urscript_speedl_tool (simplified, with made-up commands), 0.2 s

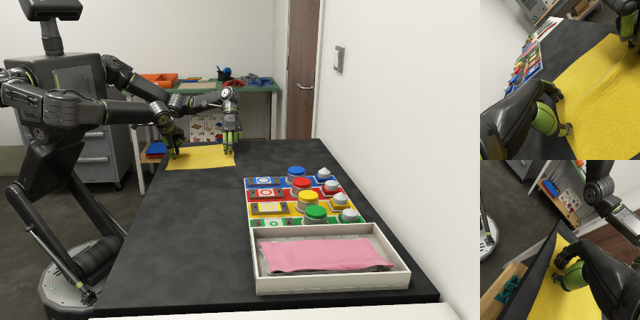R -261 478 1215, 17 98 4, -5 -3 100, 16, tips 15 32 124, 24 64 126, 6 61 125, -10 41 65, -22 39 59. L -56 475 1255, 1 99 -11, -4 11 99, 54, tips 15 -11 124, 24 -79 125, 6 -79 125, -10 -40 66, -21 -39 60. Base. Camera 494, -1 38 92, 100 2 0

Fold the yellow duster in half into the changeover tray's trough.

right: speedl(in_tool([0.000, 0.000, 0.000, 0.00, 0.00, 0.00]), a=5)
right: rq_move(216)
right: set_thumb([0.000, 0.000, 0.000])
right: set_index([0.000, 0.000, 0.000])
right: set_middle([0.000, 0.000, 0.000])
right: set_ring([0.000, 0.000, 0.000])
right: set_little([0.000, 0.000, 0.000])
left: speedl(in_tool([0.001, 0.026, -0.003, 0.00, 0.00, 0.00]), a=5)
left: rq_move(93)
left: set_thumb([0.000, -0.011, 0.001])
left: set_index([0.000, 0.000, 0.000])
left: set_middle([0.000, 0.000, 0.000])
left: set_ring([0.000, 0.000, 0.000])
left: set_little([0.000, 0.000, 0.000])
set_base([0.000, 0.000, 0.00])
